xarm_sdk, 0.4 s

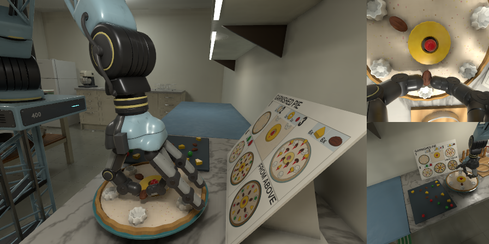R 625 -304 67, 10 0 -100, 99 -8 10, 10, tips 0 -20 158, 30 116 164, 0 14 160, -30 115 166. Camera 714 -603 305, -4 97 -25, 100 5 3
arm.set_servo_cartesian([625.3, -304.2, 67.1, 174.3, -0.3, 85.4])
arm.set_gripper_position(58)
arm.move_thumb(0.0, -19.7, 158.1)
arm.move_index(30.3, 115.8, 164.2)
arm.move_middle(0.0, 14.0, 160.3)
arm.move_ring(-30.3, 114.6, 165.5)

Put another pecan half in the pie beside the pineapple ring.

arm.set_servo_cartesian([625.6, -306.6, 65.6, 174.1, 0.3, 84.8])
arm.set_gripper_position(38)
arm.move_thumb(0.0, -17.9, 157.2)
arm.move_index(30.3, 116.3, 163.6)
arm.move_middle(0.0, 12.7, 158.6)
arm.move_ring(-30.3, 119.8, 161.1)
